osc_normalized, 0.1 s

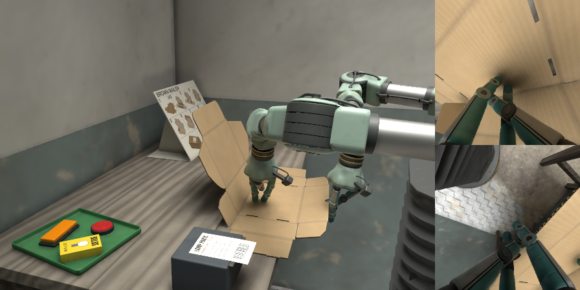R 378 -47 816, 12 2 -99, 98 16 13, 27, tips 0 29 134, 13 12 156, -15 8 156. L 588 10 843, 12 -25 -96, -13 96 -27, 25, tips 0 -33 130, 12 -13 155, -10 -5 154. Base. Camera 277 908 1286, 42 -86 -29, -90 -44 0

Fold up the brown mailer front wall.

[0.041, -0.002, 0.057, 0.000, 0.000, 0.000, 0.57, 0.000, 0.000, 0.000, 0.000, 0.000, 0.000, 0.000, 0.000, 0.000, 0.000, 0.000, 0.000, 0.000, 0.000, 0.000, 0.66, 0.000, 0.000, 0.000, 0.000, 0.000, 0.000, 0.000, 0.000, 0.000, 0.000, 0.000, 0.000]
